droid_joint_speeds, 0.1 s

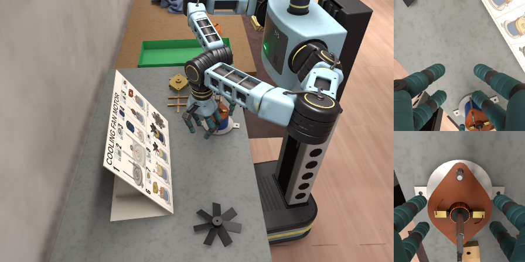R joints 97 10 -102 112 -88 77 -62, 315 43 86, 0 0 -100, 96 -28 0, 76, tips 18 -45 131, 19 47 131, -19 46 131, -19 -46 131. L joints 116 63 -107 119 -77 89 12, 411 237 186, 0 0 -100, 74 -67 0, 32, tips 19 24 131, 19 -24 131, -19 -24 131, -19 24 131. Torso joints 717. Base. Camera 528 922 866, -10 -70 -70, -98 17 -3

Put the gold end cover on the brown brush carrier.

[0.18, 0.05, 0.26, 0.03, 0.27, 0.21, -0.04, 0.28, 0.000, -0.066, 0.002, 0.000, 0.057, 0.000, 0.000, 0.060, 0.000, 0.000, -0.058, 0.000, 0.00, 0.00, 0.00, 0.00, 0.00, 0.00, 0.00, 0.71, 0.000, 0.000, 0.000, 0.000, 0.000, 0.000, 0.000, 0.000, 0.000, 0.000, 0.000, 0.000, 0.000, 0.000, 0.000, 0.00]
